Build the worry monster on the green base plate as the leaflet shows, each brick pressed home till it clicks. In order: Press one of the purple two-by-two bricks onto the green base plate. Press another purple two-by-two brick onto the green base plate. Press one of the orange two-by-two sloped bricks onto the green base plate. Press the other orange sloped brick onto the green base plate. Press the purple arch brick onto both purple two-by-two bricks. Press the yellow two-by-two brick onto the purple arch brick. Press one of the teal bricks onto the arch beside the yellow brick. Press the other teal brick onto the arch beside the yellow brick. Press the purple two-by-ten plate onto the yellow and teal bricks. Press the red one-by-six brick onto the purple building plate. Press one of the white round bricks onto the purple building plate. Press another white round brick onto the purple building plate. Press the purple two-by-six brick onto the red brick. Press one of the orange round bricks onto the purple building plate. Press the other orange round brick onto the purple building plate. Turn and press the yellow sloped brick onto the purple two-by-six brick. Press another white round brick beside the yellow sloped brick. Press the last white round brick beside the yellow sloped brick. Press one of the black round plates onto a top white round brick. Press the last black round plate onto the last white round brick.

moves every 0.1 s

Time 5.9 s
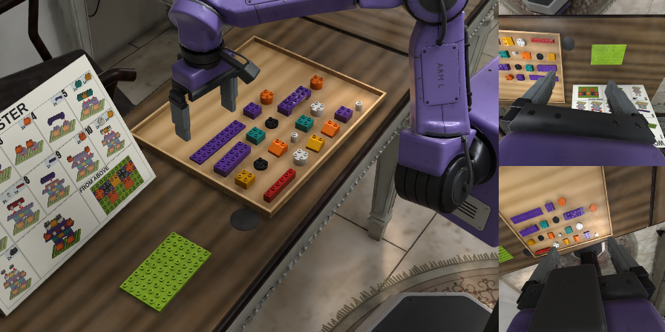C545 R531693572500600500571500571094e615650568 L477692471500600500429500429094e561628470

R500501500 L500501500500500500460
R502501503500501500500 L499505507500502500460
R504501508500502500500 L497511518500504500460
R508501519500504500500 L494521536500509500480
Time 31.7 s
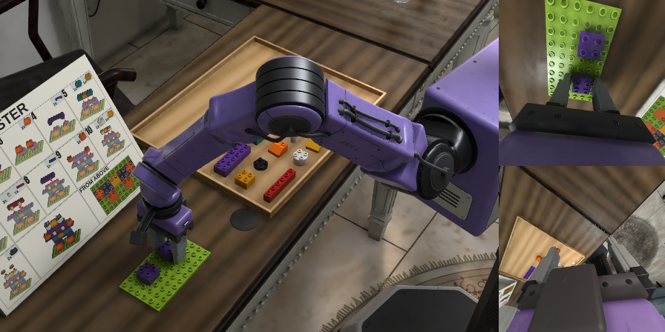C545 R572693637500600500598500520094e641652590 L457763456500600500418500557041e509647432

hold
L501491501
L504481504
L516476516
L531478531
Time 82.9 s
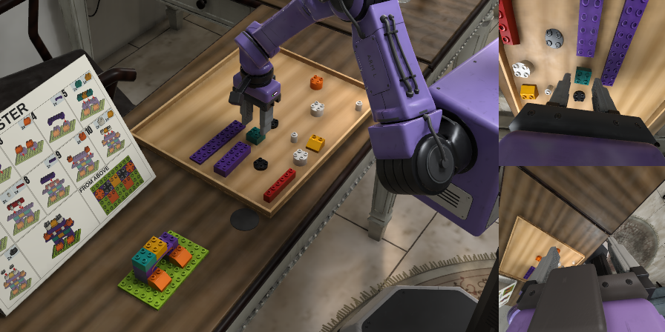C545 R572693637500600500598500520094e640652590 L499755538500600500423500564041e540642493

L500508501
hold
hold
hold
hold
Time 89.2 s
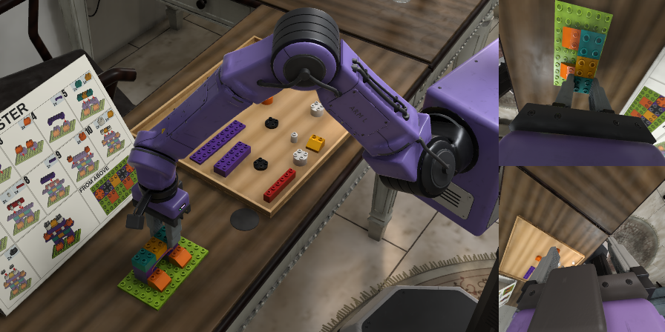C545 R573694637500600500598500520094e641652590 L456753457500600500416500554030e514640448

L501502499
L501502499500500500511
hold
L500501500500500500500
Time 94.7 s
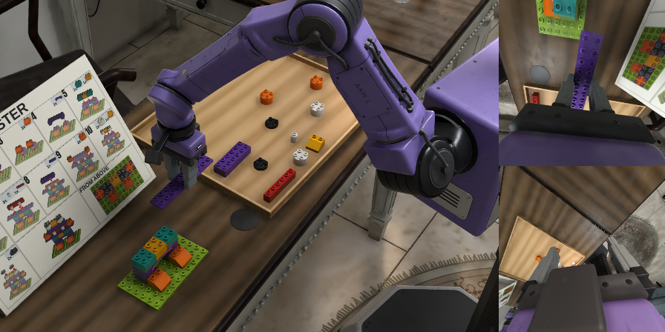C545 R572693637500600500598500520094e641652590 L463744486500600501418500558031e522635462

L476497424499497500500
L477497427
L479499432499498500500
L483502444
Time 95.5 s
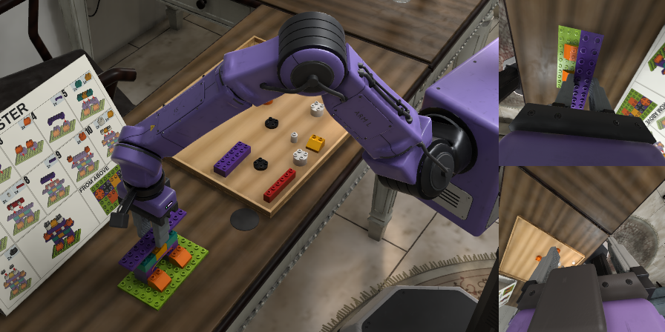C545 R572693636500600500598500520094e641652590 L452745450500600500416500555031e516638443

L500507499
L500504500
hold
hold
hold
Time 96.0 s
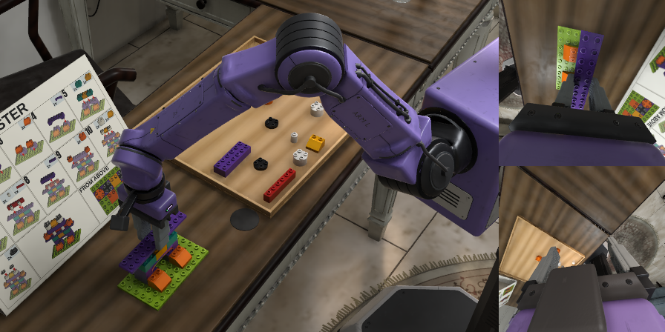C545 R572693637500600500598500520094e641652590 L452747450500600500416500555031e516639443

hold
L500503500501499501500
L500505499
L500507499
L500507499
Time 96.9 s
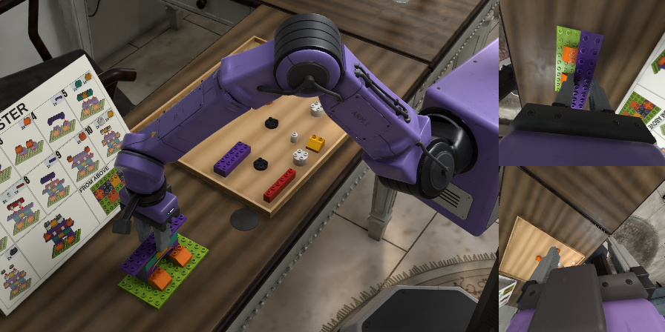C545 R572693637500600500598500520094e641652590 L452748451499600501416499554031e515639444

L497502498
L498502496
L501502496
L504503498
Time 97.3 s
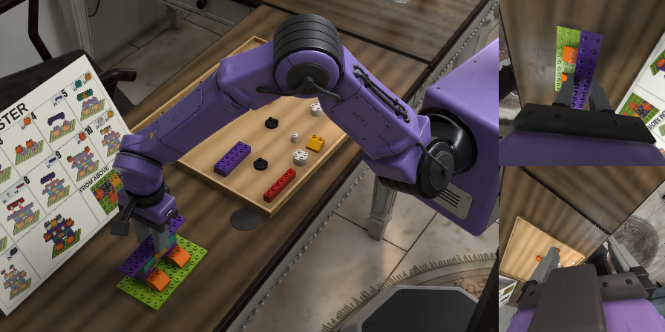C545 R572693637500600500598500520094e641652590 L451748450499600501416499554031e515639444

L503506500
L501510502
L500512502
L500515502
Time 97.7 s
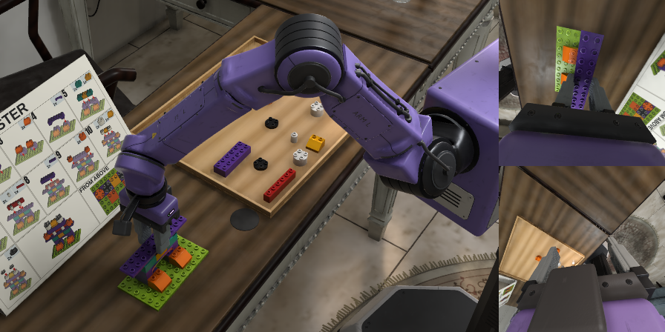C545 R573693636500600500598500520094e640652590 L452749450499600501416499554031e515639444

L500516501
L500518501
L500519501
L500520501
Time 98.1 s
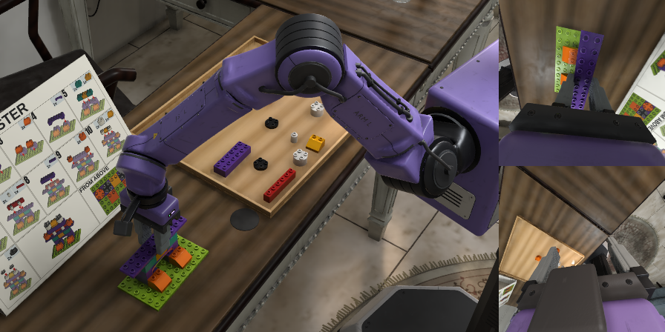C545 R573693637500600500598500520094e640652590 L452749450498600500416498554031e514640444

hold
hold
L500509501
L500503501
L500502501
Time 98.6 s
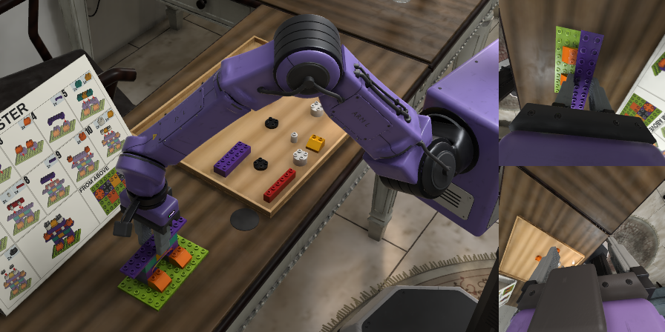C545 R572693636500600500598500520094e641653590 L452750450498600500416499554031e514640444

L500502502500500499510
L500502501
hold
hold
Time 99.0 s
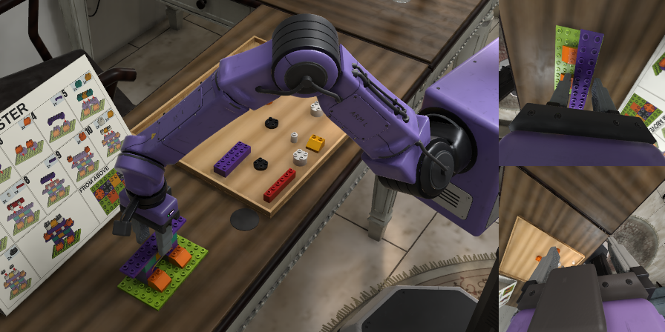C545 R572693637500600500598500520094e641652590 L451750450499600500416499554041e514640444

hold
hold
hold
L503492502
L508485506
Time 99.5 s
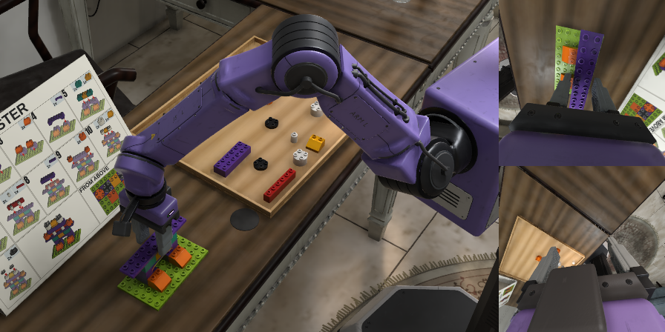C545 R572693637500600500598500520094e641652590 L451750450499600500416499554041e515639444

L520481517500501500500
L534484528
L547491539500502499500
L555497544500502499484
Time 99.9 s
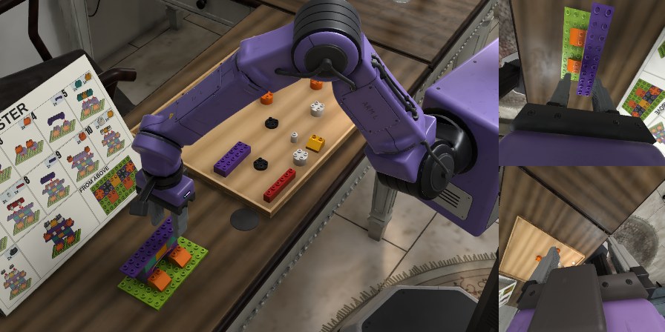C545 R572693636500600500598500520094e640652590 L460743458499600500416499555041e523633447

L559503547500502499500e536482524
L560506548500502499500e535485526
L561510548500502499500e532488526
L561513548500503499500e529491525
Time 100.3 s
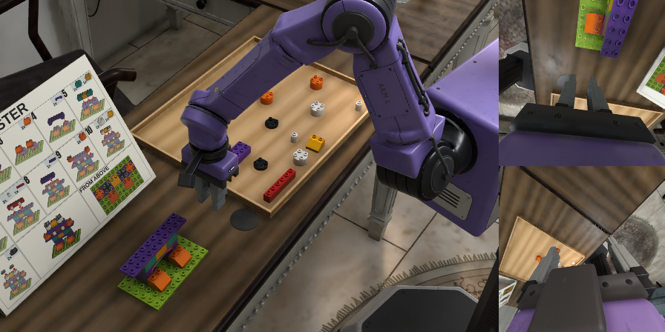C545 R572693637500600500598500520094e640652590 L480744474499600500418499557025e534628456

L560515548e527494525
L559516548501503499500e526496525
L557516546
L553516542501502499500
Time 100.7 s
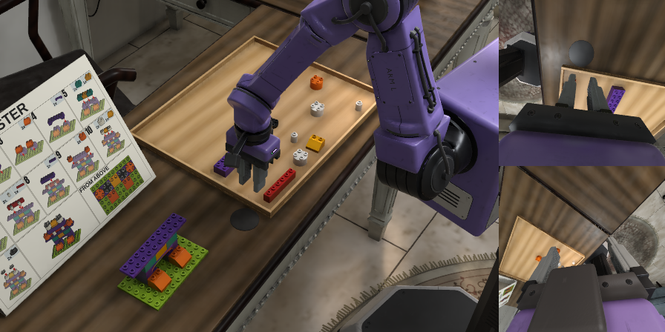C545 R572693637500600500598500520094e640652590 L499749489499600500420500559025e542627465

L543516534
L532516525
L519516515
L509515508
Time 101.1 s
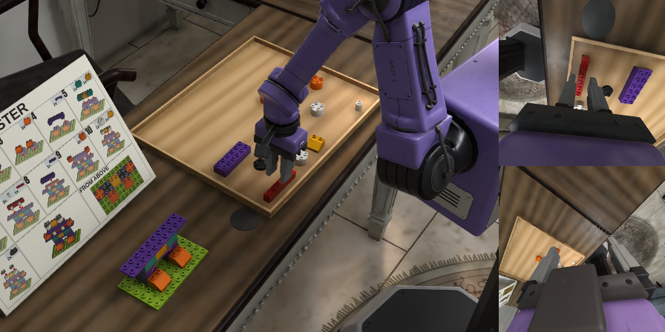C545 R572693637500600500598500520094e641652590 L511753498499600500420500560025e546628472

L503512503
L500508501
hold
hold
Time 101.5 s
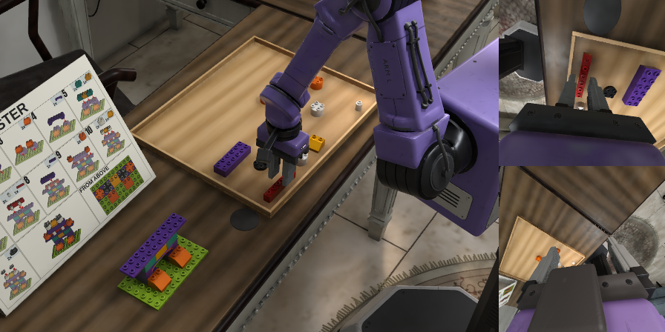C545 R572693637500600500598500520094e641652590 L512756499500600500420500560025e544629473

hold
L500509500
L500516501
L500519501500501500500
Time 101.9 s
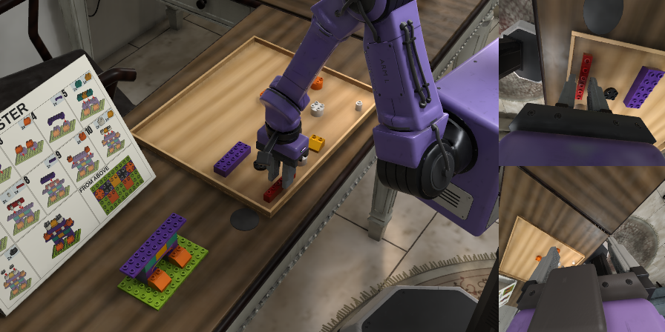C545 R572693637500600500598500520094e641652590 L512758499500600500420500560025e542630475

L499517501
L500511501
L500506500500500500475
hold
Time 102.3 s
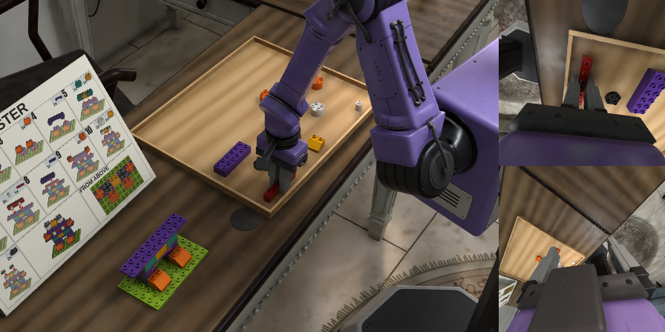C545 R572693637500600500598500520094e641652590 L512763500500600500420500561014e539632477

hold
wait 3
L500491500
L498480498
L488468491
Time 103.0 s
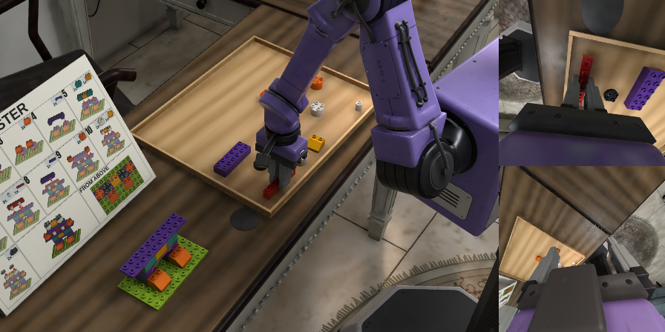C545 R572694637500600500598500520094e640652590 L512760500500600500420500561014e541631475

L475463480
L459466468500499500500e506487467
L447472458499498500500e495493469
L440478453499497500500e487497472
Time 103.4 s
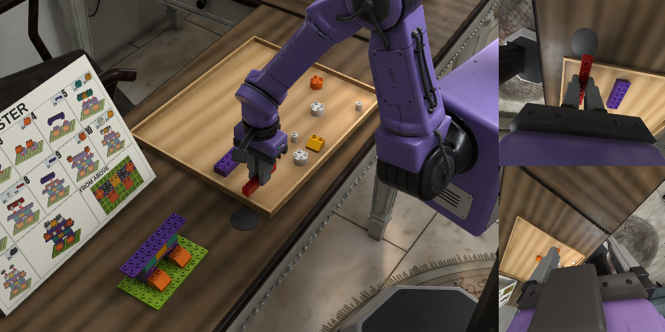C545 R572693637500600500598500520094e641652590 L501748491500600501420500560014e543627465

L437481451
L436483450499497501500
L436486449499497501500
L435490448499497501500
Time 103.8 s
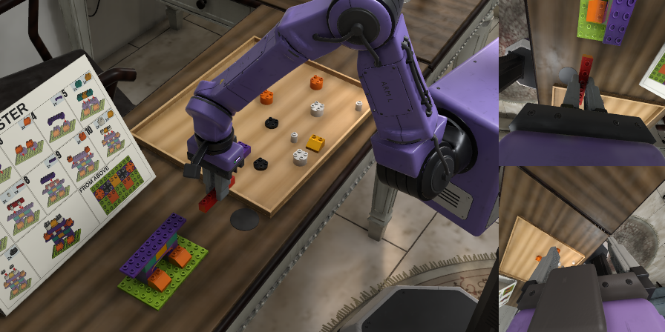C545 R572693637500600500598500520094e641652590 L480742475500600501418500557014e535627455

L435494449
L436496450499498501500e467517480
L441498454499498501500e468518483
L451501461e473517487
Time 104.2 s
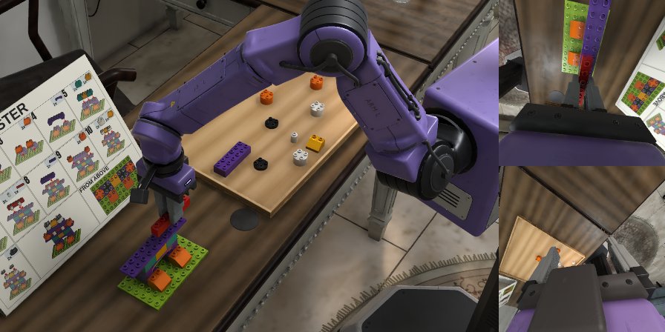C545 R572693637500600500598500520094e641652590 L457740458501600500417500555014e524633447

L464506471
L478510482
L489512492
L496511497
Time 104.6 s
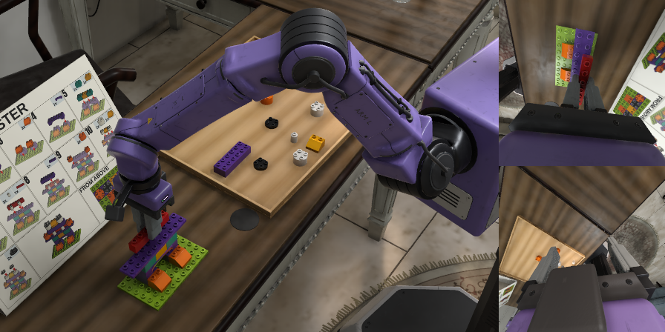C545 R572693636500600500598500520094e641652590 L450742451500600500416500555014e517637444

L499508500
hold
hold
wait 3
L501503500501499499500
